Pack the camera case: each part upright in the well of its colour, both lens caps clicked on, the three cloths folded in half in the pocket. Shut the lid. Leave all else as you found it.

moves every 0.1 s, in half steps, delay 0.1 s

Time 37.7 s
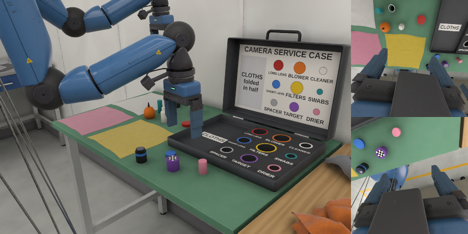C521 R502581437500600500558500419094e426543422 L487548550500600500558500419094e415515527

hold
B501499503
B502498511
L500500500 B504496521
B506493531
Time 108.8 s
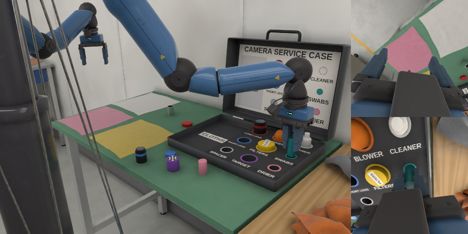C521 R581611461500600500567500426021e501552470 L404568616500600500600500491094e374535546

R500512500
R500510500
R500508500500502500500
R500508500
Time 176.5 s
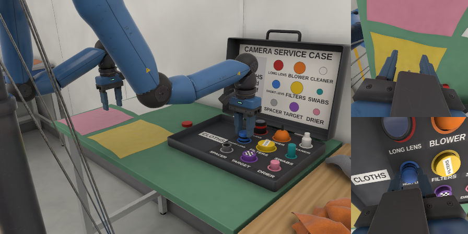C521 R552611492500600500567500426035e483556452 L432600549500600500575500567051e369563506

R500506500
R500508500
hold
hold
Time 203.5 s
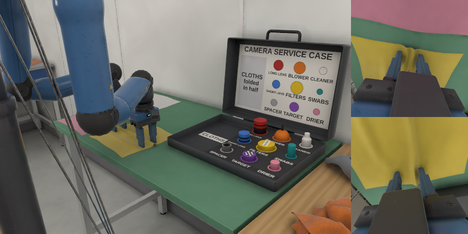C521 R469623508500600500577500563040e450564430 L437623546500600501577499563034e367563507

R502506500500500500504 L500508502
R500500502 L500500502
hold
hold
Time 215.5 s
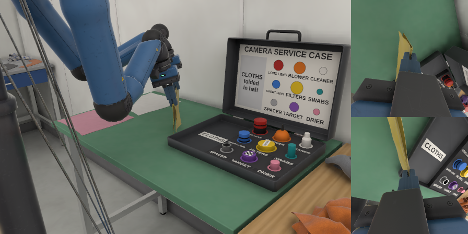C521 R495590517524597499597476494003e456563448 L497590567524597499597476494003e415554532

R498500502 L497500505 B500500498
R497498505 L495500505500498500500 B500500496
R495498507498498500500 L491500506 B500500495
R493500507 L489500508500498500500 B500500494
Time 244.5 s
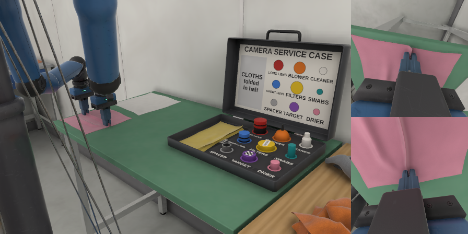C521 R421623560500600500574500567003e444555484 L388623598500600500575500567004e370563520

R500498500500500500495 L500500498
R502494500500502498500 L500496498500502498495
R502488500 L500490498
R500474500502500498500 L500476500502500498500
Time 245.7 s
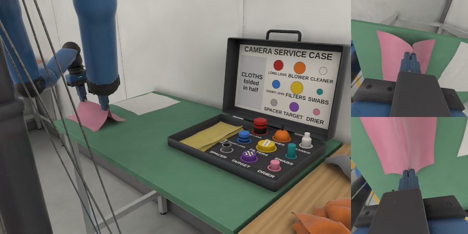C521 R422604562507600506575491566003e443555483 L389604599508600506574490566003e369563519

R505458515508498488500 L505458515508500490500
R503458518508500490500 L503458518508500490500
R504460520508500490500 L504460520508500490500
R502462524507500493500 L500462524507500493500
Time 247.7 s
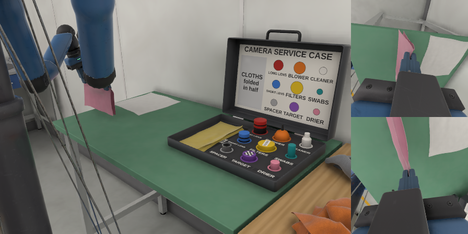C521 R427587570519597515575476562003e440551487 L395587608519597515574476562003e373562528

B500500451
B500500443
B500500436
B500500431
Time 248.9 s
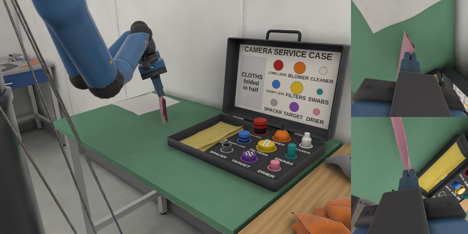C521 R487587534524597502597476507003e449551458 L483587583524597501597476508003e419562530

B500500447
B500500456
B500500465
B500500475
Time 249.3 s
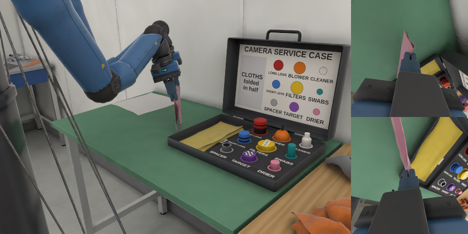C521 R497587519524597498597476492003e448551451 L501587569523597498597476493003e428562527

B500500485
hold
hold
hold
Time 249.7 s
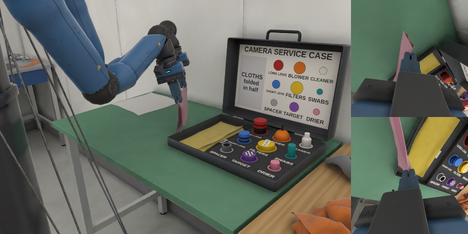C521 R499587516524597497596476489003e448551450 L505587565523597497597476489003e430562526

hold
hold
hold
hold
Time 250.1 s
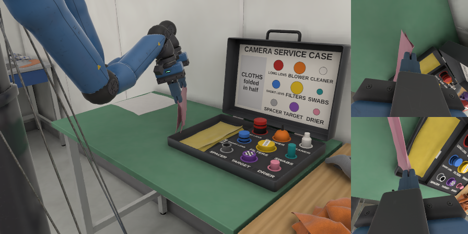C521 R499587516524597497596476489003e448551450 L505587565523597497597476489003e430562526

hold
hold
hold
hold
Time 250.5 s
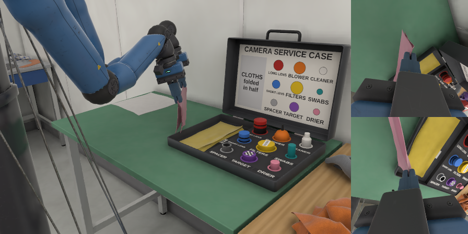C521 R499587516524597497596476489003e448551450 L505587565523597497597476489003e430562526

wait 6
R496500499500504502500 L506500499500506502500
R494500499500510502500 L513498495502512502500
R490500500501518504500 L521498494503518504500
R486500501501524506500 L527502491501522506500
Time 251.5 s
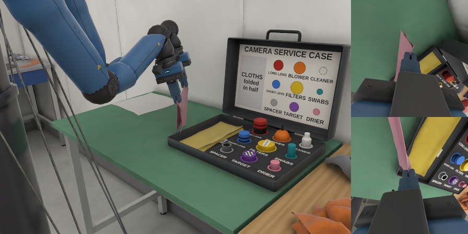C521 R498587516522598496596478481003e448550450 L507587565521598496596478481003e433561527

R486502503501526508500 L531500490501526506500
R486502503501526508500 L530500488501528506500
R488500502503526506500 L528500489503526506500
R488502502503526506500 L528502487503524506500
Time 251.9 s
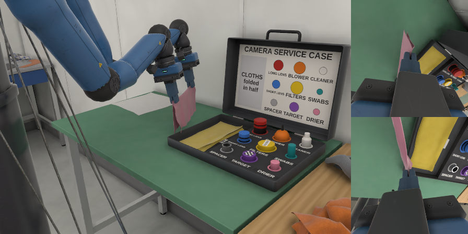C521 R495587516516599494591483462003e449549452 L514587562516599494591483462003e440559530

R490502502503524506500 L528502485503524506500
R492504501503522506500 L527502483503524506500
R496506499503522506500 L527506481503522506500
R499506496503520506500 L527506479503518506500
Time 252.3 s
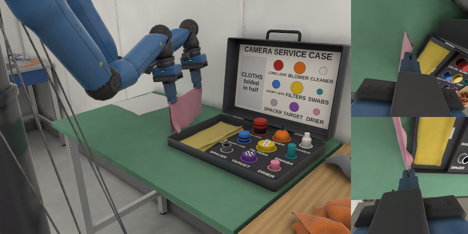C521 R493589517510599494582488445003e450549452 L521589558509599494583489445003e446557530

R501508494503516506500 L525508479503516504500
R504510491503512506500 L522510478503514504500
R506510489503510506500 L520510478505510503500
R508510488505510503500 L522508478505510503500
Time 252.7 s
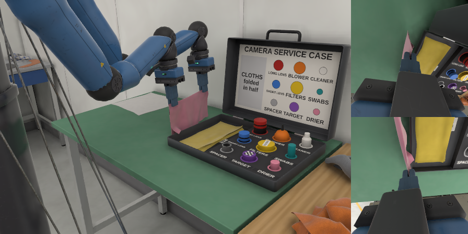C521 R494591515506600495578492438003e451549451 L525591554506600495578493438003e450556529

R510510486505510503500 L522510478503510504500
R510512486503510504500 L522510478503508504500
R510512486503508504500 L522510476505508503500
R512510486503508504500 L522510476505508503500
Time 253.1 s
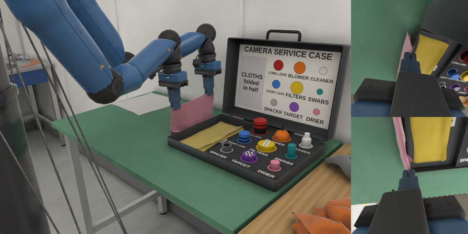C521 R496593512503600497573496432003e452551448 L530593549502600498574497432003e455554527

R513510483503508504500 L520510476502508502500
R513512483503506504500 L520512478502506502500
R515514483502504502500 L520514478502504502500
R515516481502504502500 L520516478502504502500
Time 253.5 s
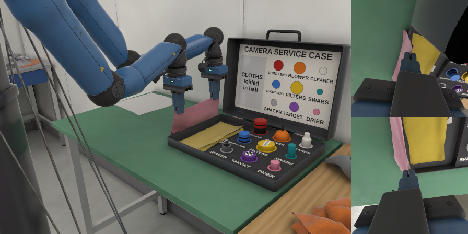C521 R500596509501600499570499429003e453552446 L535596543501600500570499429003e458552526

R515518481 L520516478500504500500
R517518481500502500500 L520516478
R517518481500502500500 L520518478500502500500
R517518481500502500500 L520518478
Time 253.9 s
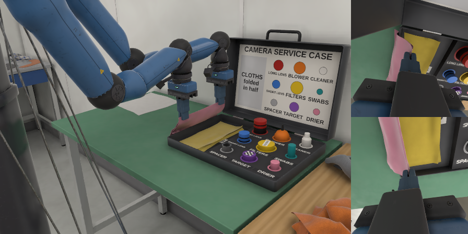C521 R503600504500600500569500427003e453553443 L540600539500600500569500427003e461550524

R517518481500502500500 L518518478500502500500
R517520481500502500500 L518520478
R517522481500502500500 L519520480500502498500
R517520481 L519520480
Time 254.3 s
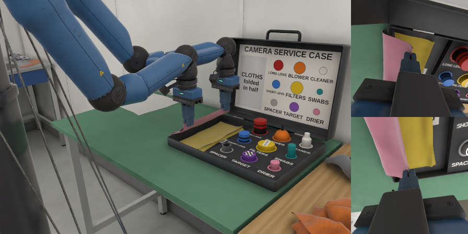C521 R507605500500600500568500426003e454553441 L544605534500600500568500427003e465549522

R517520481 L518520478
R517522481500502500500 L516522479
R517524481 L517522481
R517524481 L517522481500502500500
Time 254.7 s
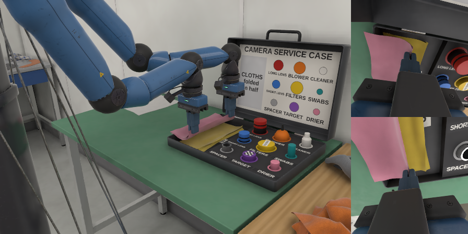C521 R511610496500600500567500426003e455554439 L548610529500600500568500426003e468546521

R517524481 L517524481
R517522481 L519524482
R517522481 L517524483
R515522483 L517522481
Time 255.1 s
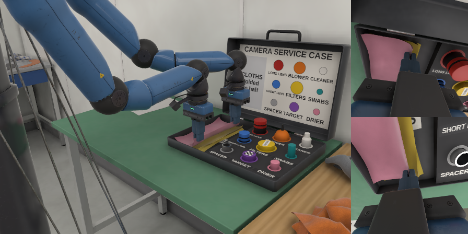C521 R515615492500600500567500426003e457554437 L552615525500600500567500426003e473542520

R512518486 L514518485
R510512488 L510510490
R505506493 L503504495
L502500498
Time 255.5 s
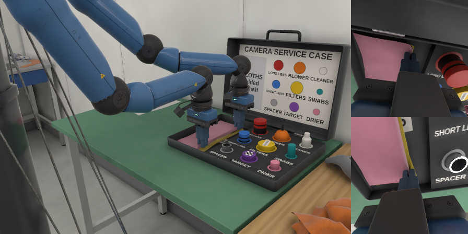C521 R517618489500600500567500426003e457554436 L554618523500600500567500426003e476539519

hold
hold
R500500500500500500512 L498500500500500500512
hold
hold
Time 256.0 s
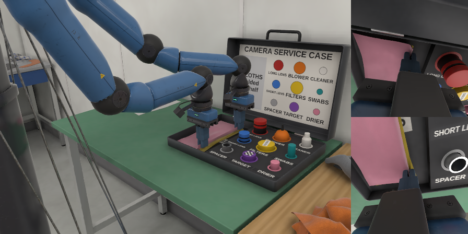C521 R517618489500600500567500426003e457554436 L554618523500600500567500426003e476540519

hold
hold
hold
R503498495 L505498495
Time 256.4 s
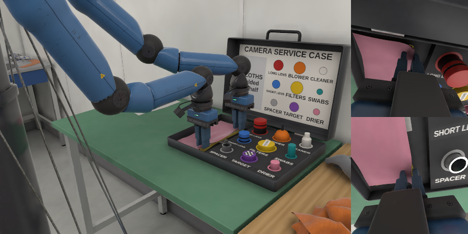C521 R517618489500600500567500426015e457554436 L554618523500600500567500426015e476540519

R508498490 L508498490500498500500
R512494486 L514494485
R514488485 L515488483502500500500
R510482488 L512480488
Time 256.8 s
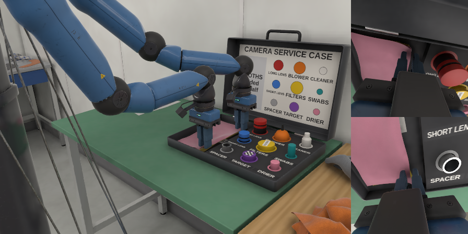C521 R520617487500600500567500426015e458554435 L557617520500600500568500426015e479537517

R505476493500500500503 L505476493500500502503
R500472500 L500472500
R495472505500500500507 L497470505500500500507
R491474508 L492474510
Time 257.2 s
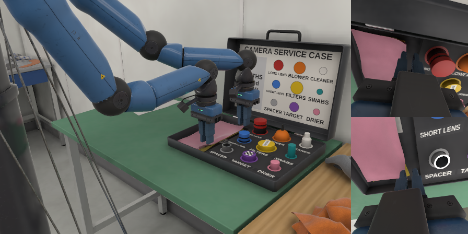C521 R520611486500600500567500426022e458554435 L557611519500600501568501426015e479537517

R490476510500500500505 L488476512500500500512
R488476512 L488476512
R488476514500500500505 L488478512500500500505
R488476512 L488478512
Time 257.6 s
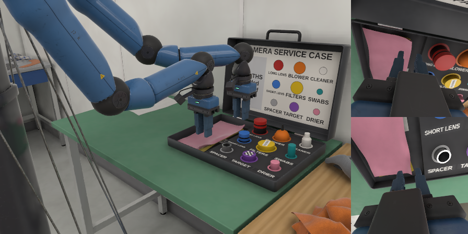C521 R517605489500600500567500426032e457554436 L554605522500600501568500426032e475541518

R488478512 L488478512
R490482510 L490482510
R493486507 L493486507
hold
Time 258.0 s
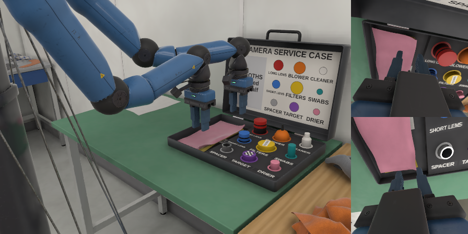C521 R515602491500600500567500426032e457554437 L552602524500600500568500426032e473543519

R498498500498500500503 L498498500500500500503
R500500500
hold
hold
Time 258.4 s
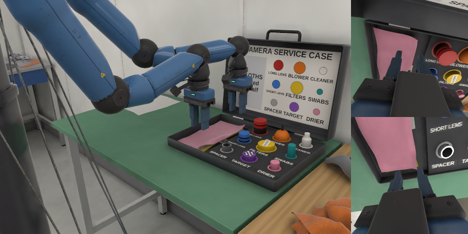C521 R515602491500600499567500426035e457553438 L552602524500600500568500426035e472543519

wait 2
R501496494502494500500 L494496501500496500500
R503494485502486500500 L488492502498488500500
R504490479500480500500 L480490504498480500500
R505486475500474500500 L474486505500474500500
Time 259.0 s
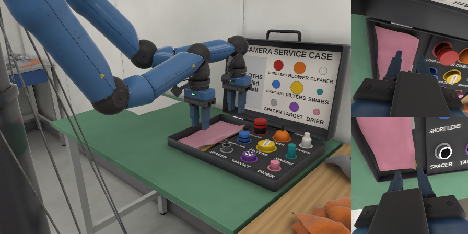C521 R516601489500600500572500431035e457554436 L551601525500600500572500431035e470545519

R509486472500470500500 L468486504500472500500
R509488472500470500500 L468486504500472500500
R509486474500472500500 L470488502500470502500
R512486475500472500500 L469488500500470502500
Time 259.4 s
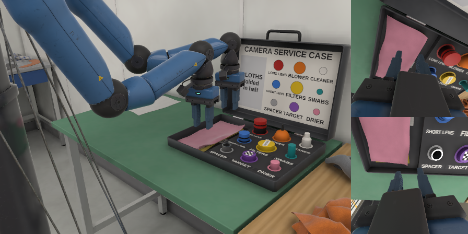C521 R518598483500600501586500449035e457555433 L544598526500600500585500448035e464549519

R514486477500472500500 L467486500500472500500
R512486479500472500500 L467486498500472500500
R511488484500476500500 L473488497500476500500
R508492488500484500500 L481492497500484500500
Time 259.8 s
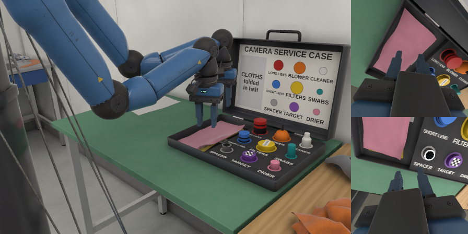C521 R521595478500600501595501468035e458555432 L537595525500600500595500468035e458553519

R505496493500492498500 L490496500500492502500
hold
hold
hold
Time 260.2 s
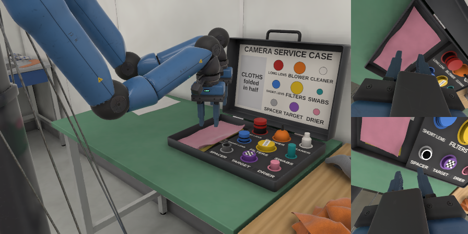C521 R522594477500600501596500473035e458555431 L535594525500600500596500473035e458553519

hold
B500500506
B500500516
B500500527
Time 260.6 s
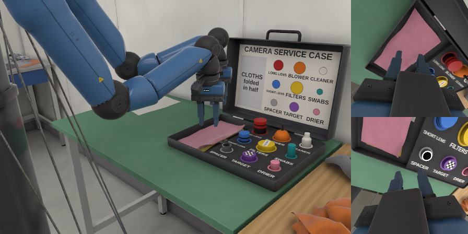C521 R521594480500600501597500475035e459555433 L534594528499600500597501475035e456553520

B500500538
B500500548
B500500556
B500500564
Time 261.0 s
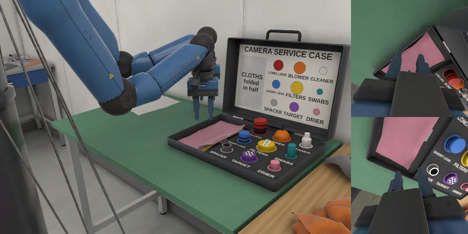C521 R516594500500600501600500492035e462555441 L521594550499600500600501491035e447553527

B500500570
B500500574
B500500576
B500500577
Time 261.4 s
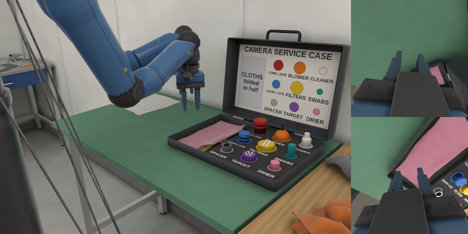C521 R506594522500600501599500512035e464555456 L500594572499600500599501511035e431553536

B500500576
L500500498 B500500573
B500500569
B500500563
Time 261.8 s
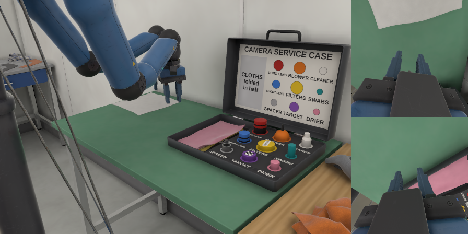C521 R489594544500600501594500534035e464555470 L472594591500600500594500533035e413553541

B500500555
B500500546
B500500536
B500500525
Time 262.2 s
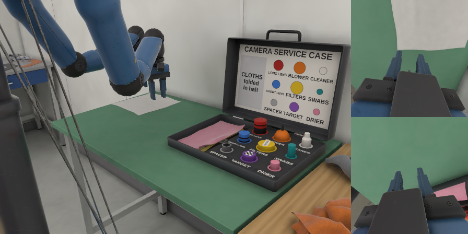C521 R476594556500600501588500547035e461555480 L452594601500600499588500547035e401553542

B500500514
B501503505
B502513500
B505528499
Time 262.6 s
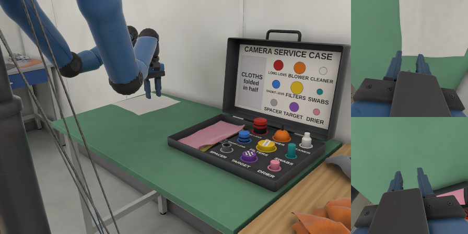C521 R473594559499600501587500549035e459555483 L448594603499600500587501549035e397553544

B508541500
R490500510498500498500 B510549501
B510552501
B509549500
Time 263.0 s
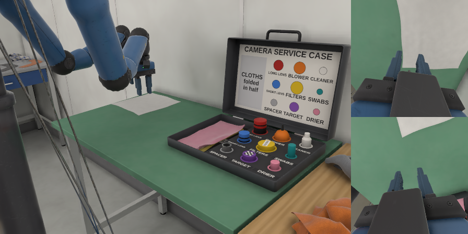C521 R458594576500600500587500549035e446555499 L433595620500600499587500549035e384553560

B507540500
B505527500
B503512500
hold
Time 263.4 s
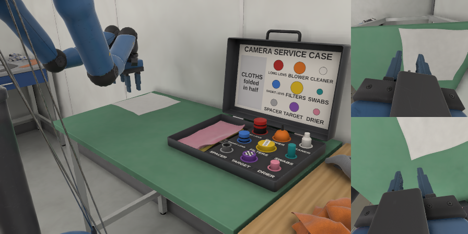C521 R449594586500600500587500549035e438555509 L425595630500600499587500549035e375553570

hold
hold
hold
hold
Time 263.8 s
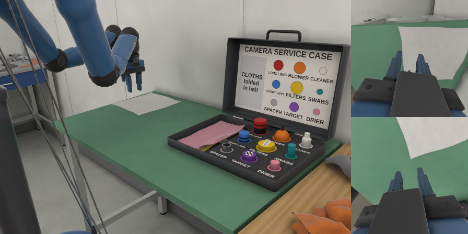C521 R451594585500600501587500549035e438555509 L426594629499600500587501549035e376553570

hold
hold
hold
hold
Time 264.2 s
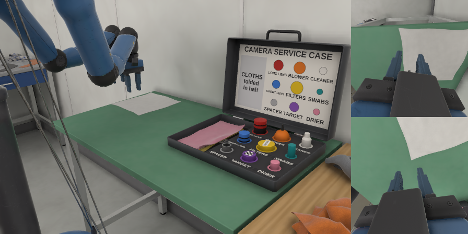C521 R450594586500600500587500549035e438555509 L426594629500600500587501549035e375553570

R500506500e500508500 L500506500e500508500
R498522500e500522500 L498522500e500522500
R498538500e500536498 L498538500e500536500
R500548500e500542498 L500548500e500542498
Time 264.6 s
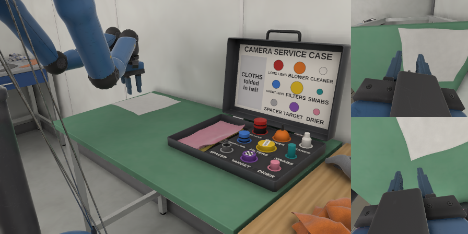C521 R450599585500600500587500549035e438559508 L425599629500600500587500549035e375557570

R502550500e500542498 L502550500e500542498
R502544500e500540500 L502544500e500540500
R500536498e500540500 L500534500e500540500
R498522498e500538502 L498522500e500538502
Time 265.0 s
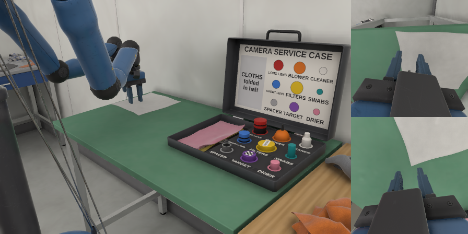C521 R450609586500600500587500549035e438568508 L426609629500600500587501549035e375567570

R498508500
hold
hold
hold
